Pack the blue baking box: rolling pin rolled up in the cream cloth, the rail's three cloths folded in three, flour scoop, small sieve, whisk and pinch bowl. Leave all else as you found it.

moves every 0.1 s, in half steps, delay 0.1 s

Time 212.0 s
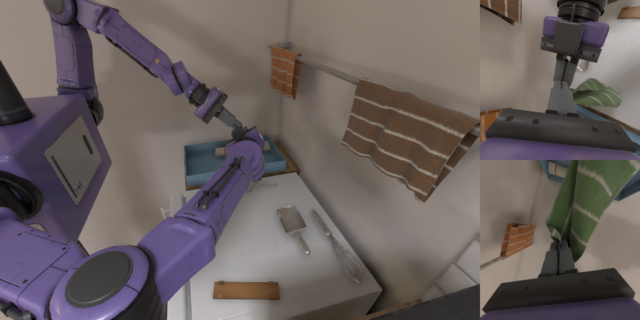C534 R500579407499517599413549491007e463562278 L497573401576565490434574487002e386494428

hold
hold
hold
hold
hold
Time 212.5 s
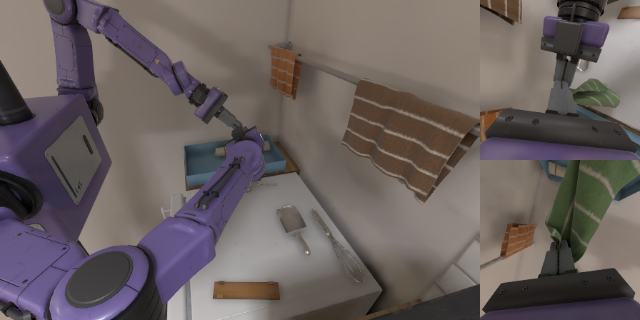C534 R500579407499517599413549491007e463562278 L497573401576565490434574487002e386494428

hold
hold
hold
hold
hold
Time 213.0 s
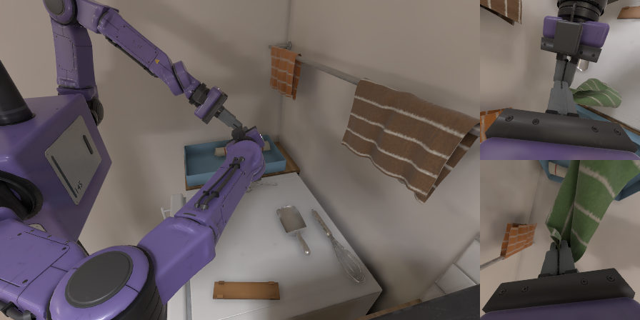C534 R500579407499517599413549491007e463562278 L497573401576565490434574487002e386494428

hold
hold
hold
hold
hold
hold
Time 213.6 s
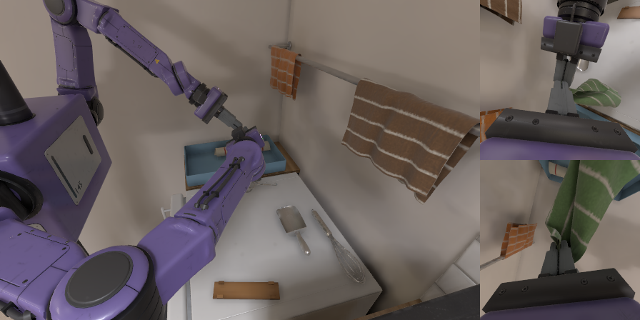C534 R500579407499517599413549491007e463562278 L497573401576565490434574487002e386494428

hold
hold
hold
hold
hold
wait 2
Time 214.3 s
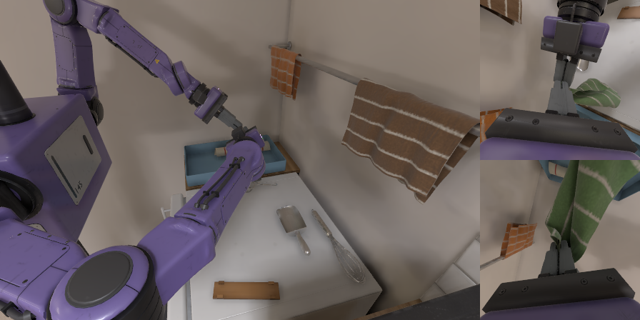C534 R500579407499517599413549491007e463562278 L497573401576565490434574487002e386494428

hold
hold
hold
hold
hold
hold
